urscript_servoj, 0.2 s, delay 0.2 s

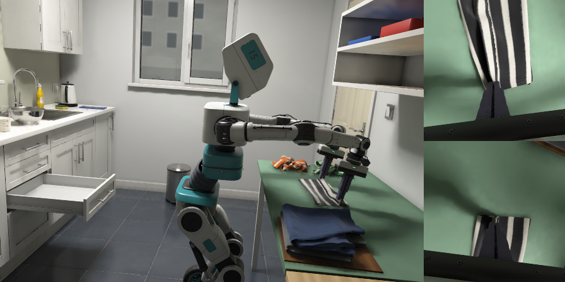R joints 96 10 -112 41 -65 91 -65, 577 -158 838, -20 -1 -98, -98 -3 20, 2. L joints 86 11 -83 42 89 -101 -56, 571 138 839, -21 -1 -98, -98 -2 21, 2. Torso joints 285. Base. Camera 61 -1625 1353, -5 98 -20, 100 7 7
servoj([1.6707, 0.1770, -1.9587, 0.7078, -1.1347, 1.5948, -1.1264]) # right
rq_move(250) # right
servoj([1.4944, 0.1861, -1.4429, 0.7407, 1.5518, -1.7650, -0.9856]) # left
rq_move(250) # left
set_torso([0.285])
set_base([0.000, 0.000, 0.0000])

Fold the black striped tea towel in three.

servoj([1.6555, 0.1688, -1.9601, 0.6872, -1.1384, 1.5885, -1.1369]) # right
rq_move(253) # right
servoj([1.4794, 0.1706, -1.4454, 0.7076, 1.5416, -1.7491, -1.0043]) # left
rq_move(254) # left
